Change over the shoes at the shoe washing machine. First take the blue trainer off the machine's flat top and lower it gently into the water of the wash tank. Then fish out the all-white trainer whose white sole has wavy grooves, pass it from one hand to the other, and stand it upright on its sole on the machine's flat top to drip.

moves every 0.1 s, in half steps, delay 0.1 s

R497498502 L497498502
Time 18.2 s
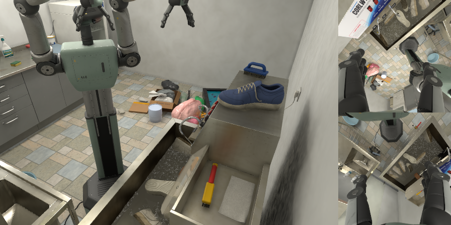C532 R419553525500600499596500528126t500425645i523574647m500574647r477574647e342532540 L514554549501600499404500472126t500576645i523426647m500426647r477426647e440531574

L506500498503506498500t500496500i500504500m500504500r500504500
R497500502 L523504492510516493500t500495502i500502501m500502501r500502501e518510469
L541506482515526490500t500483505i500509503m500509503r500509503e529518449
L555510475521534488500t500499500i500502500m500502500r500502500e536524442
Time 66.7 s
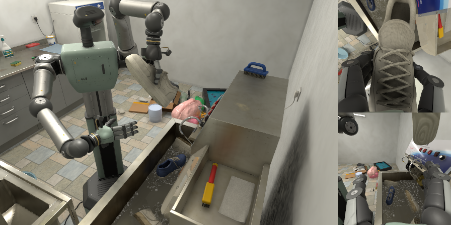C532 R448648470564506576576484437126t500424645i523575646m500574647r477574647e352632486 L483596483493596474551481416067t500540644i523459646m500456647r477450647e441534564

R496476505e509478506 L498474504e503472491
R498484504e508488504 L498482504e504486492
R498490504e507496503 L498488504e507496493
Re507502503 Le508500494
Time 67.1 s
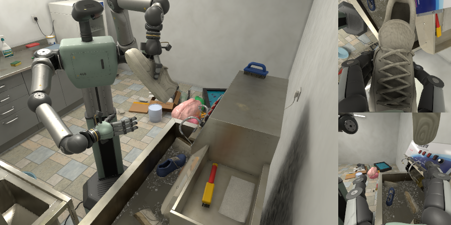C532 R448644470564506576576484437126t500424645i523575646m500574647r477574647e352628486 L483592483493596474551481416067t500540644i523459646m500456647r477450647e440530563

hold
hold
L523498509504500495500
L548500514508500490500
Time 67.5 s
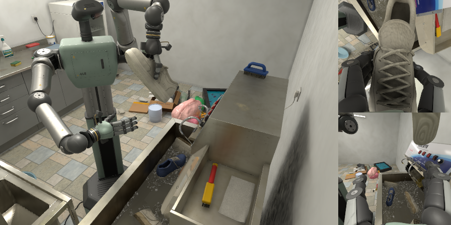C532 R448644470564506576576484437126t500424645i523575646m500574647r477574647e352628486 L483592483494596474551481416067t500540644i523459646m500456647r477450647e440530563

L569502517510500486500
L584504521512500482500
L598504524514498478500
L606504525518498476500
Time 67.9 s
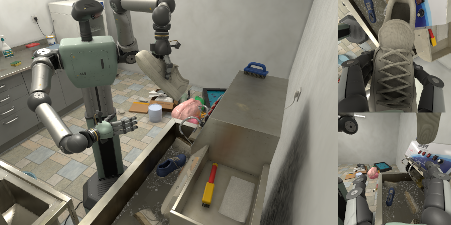C532 R448644470565506576576484437126t500424645i523575646m500574647r477574647e352628486 L500593487505598482549482415067t500540644i523459646m500456647r477450647e445533557

L612506526519498475500
L614506527518498473500
L614506527518498473500
L618508529518500473500
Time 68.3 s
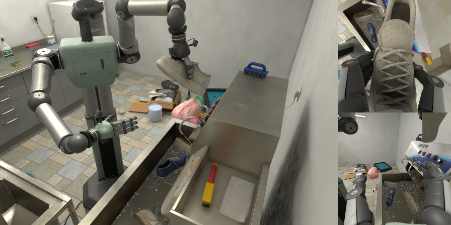C532 R448644470564506576576484437126t500424645i523575646m500574647r477574647e352628486 L523595492520598495548485413067t500540644i523459646m500456647r477450647e451537551

L617508528518500473500
L617508528518498473500
L614508527518498473500
L614506527518498473500
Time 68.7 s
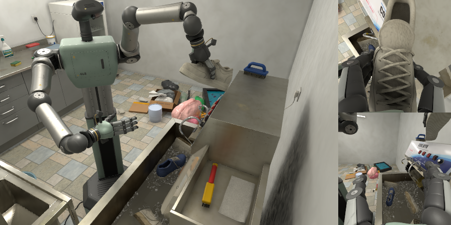C532 R448644470565506576576484437126t500424645i523575646m500574647r477574647e352628486 L553598498540591511546490412067t500540644i523459646m500456647r477450647e463549539

L609506526517500474500
L600506524515500476500
L596506525515498476500
L589504522514498478500t500463489i500519497r500519498
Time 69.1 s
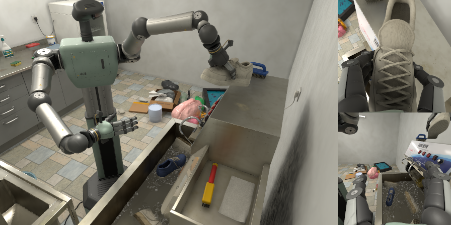C532 R448644470565506576576484437126t500424645i523575646m500574647r477574647e352628486 L574600503553582521545493411067t500540644i523459646m500456647r477450647e471557535

L581504520513500479500
L573508516511500481500
L559516506508500487500
L548524497504500492500
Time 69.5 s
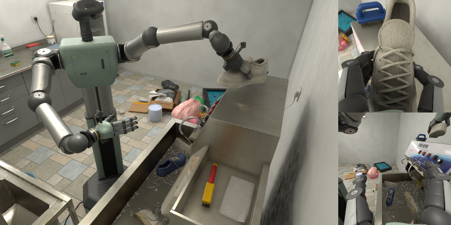C532 R448644470565506576576484437126t500424645i523575646m500574647r477574647e352628486 L596603507565570530545496411067t500540644i523458646m500456647r477450646e486569535

L534530494
L521534491
L508530494
L502526499
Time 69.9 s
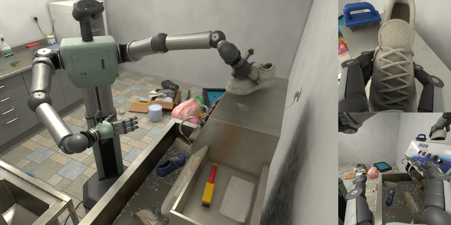C532 R449644470564506576576484437126t500424645i523575646m500574647r477574647e352628486 L604611505566568531545497411067t500540644i523458646m500456647r477450646e494576537

L496520501
L492516503
hold
hold
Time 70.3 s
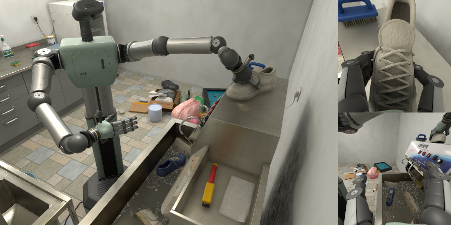C532 R448644470564506576576484437126t500424645i523575646m500574647r477574647e352628486 L605614504567568531545496411067t500540644i523459646m500456646r477450646e494577536

hold
L496508505t500472494i500514498m500515498r500515499
Lt500490499i500505500m500505500r500505500
Lt500501500i500499500m500500501r500500501
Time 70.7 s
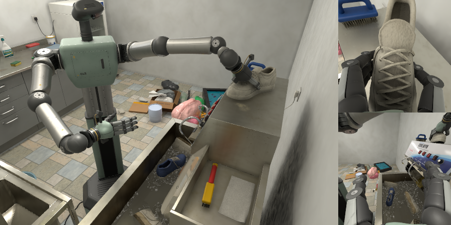C532 R448644470564506576576484437126t500424645i523575646m500574647r477574647e352628486 L604614504567568531545497411067t500540644i523458646m500456646r477450646e494578536

Lm500499500r500499500
Li500499500
Lt500499500m500499500r500499500
Lt500501500i500498500m500498500r500498500
Lt500506500i500494500m500494500r500495500
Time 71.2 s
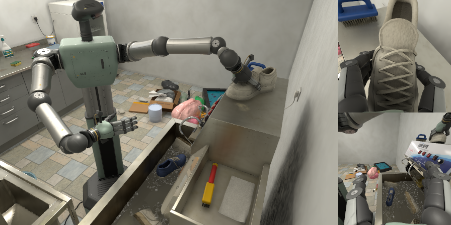C532 R448644470564506576576484437126t500424645i523575646m500574647r477574647e352628486 L604615504567568531545496411075t500545644i523455646m500452646r477446646e494578536

Lt500512500i500489500m500490500r500491500
Lt500517500i500488500m500486500r500489500
Lt500512500r500493500
Lt500506500m500496500r500498500
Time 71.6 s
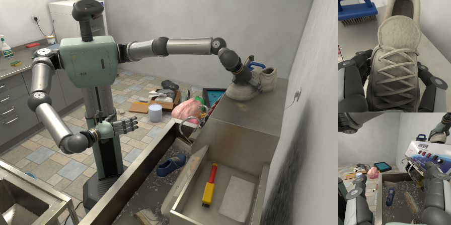C532 R449644470564506576576484437126t500424645i523575646m500574647r477574647e352628486 L605616504566568531545496411101t500558645i523444646m500439647r477436646e494578536

Lm500502500r500502500
Lm500504500
Lr500503500
Lr500503500
Lr500503500
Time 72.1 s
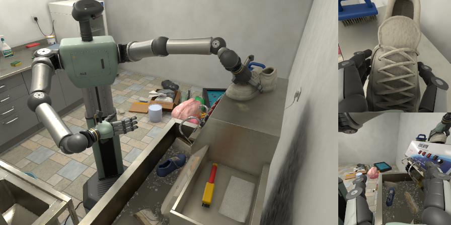C532 R448644470564506576576484437126t500424645i523575646m500574647r477574647e352628486 L605616504566568531545496411100t500559645i523443646m500442646r477439646e494578536

Lr500503500
L493498504r500503500
L491494504t500502500i500498500m500498500r500500501
L480478499t500505500i500494500m500495500r500496500
L468458492t500509500i500491500m500491500r500492500
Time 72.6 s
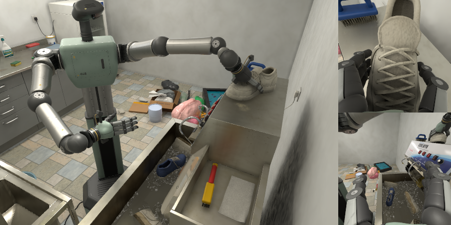C532 R448644470564506576576484437126t500424645i523575646m500574647r477574647e352628486 L603614504566568531545496411103t500561645i523441646m500440647r477440646e493577535

L452440489t500510501i500489500m500489500r500490500
L440432490t500512500i500492501m500489500r500492501
L431432498t500508500i500492500m500492500r500493500
L428440507t500505500m500496500r500495500
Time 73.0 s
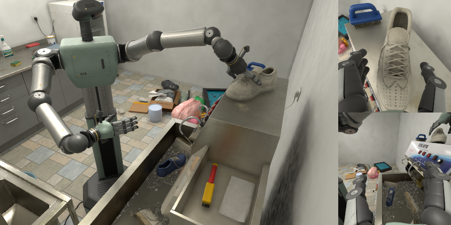C532 R448644470564506576576484437126t500424645i523575646m500574647r477574647e352628486 L592601501567568531545496411126t500573645i523429647m500427646r477429647e484569534

L426450516
L431462522t500501500
L437474525
L443482526
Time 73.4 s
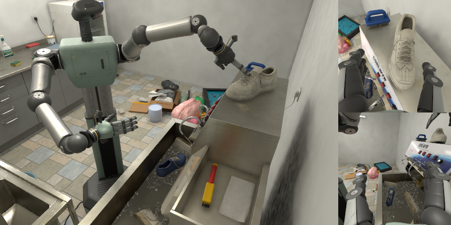C532 R448644470564506576576484437126t500424645i523575646m500574647r477574647e352628486 L578592505567568530545496411126t500575645i523426646m500426646r477426646e466563530

L453488527
L462490523
L477494516
hold
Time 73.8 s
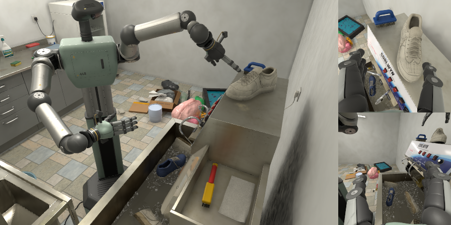C532 R448644470564506576576484437126t500424645i523575646m500574647r477574647e352628486 L570590509567568530545496411126t500576645i523426646m500426646r477426646e456563528

hold
hold
hold
hold
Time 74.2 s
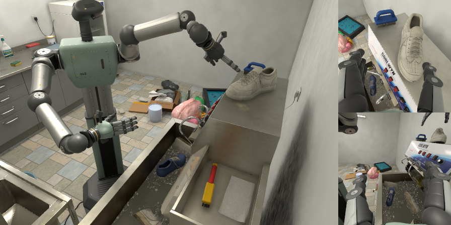C532 R448644470564506576576484437126t500424645i523575646m500574647r477574647e352628486 L570590509566568531545496411126t500576645i523426646m500426646r477426646e457563528

hold
hold
hold
hold
hold
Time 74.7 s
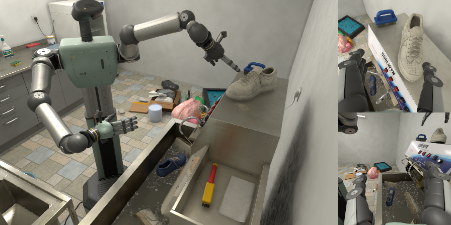C532 R448644470564506576576484437126t500424645i523575646m500574647r477574647e352628486 L570590509566568531545496411126t500576645i523426646m500426646r477426646e457563528

hold
hold
hold
hold
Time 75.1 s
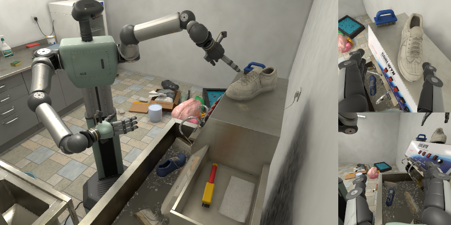C532 R448644470564506576576484437126t500424645i523575646m500574647r477574647e352628486 L570590509566568531545496411126t500576645i523426646m500426646r477426646e457563528

hold
hold
hold
hold
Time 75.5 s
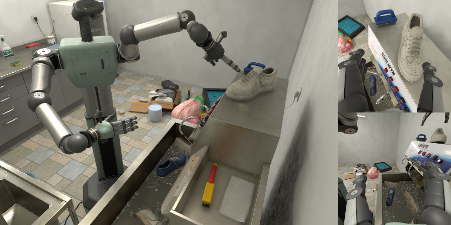C532 R448644470564506576576484437126t500424645i523575646m500574647r477574647e352628486 L570590509566568531545496411126t500576645i523426646m500426646r477426646e457563528

done
